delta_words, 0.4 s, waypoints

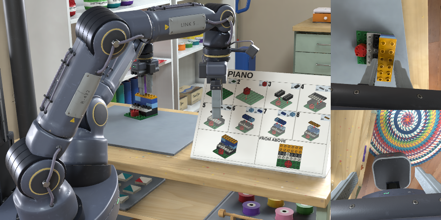R 119 385 1332, 0 100 0, -13 0 -99, 110. L -94 538 2124, 0 100 0, 70 0 71, 31. Base. Camera 642, -1 28 96, 100 3 0

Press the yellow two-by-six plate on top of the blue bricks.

R right 0 L left 8 up 39 near 33 tipaway 0 open 30 B500500500
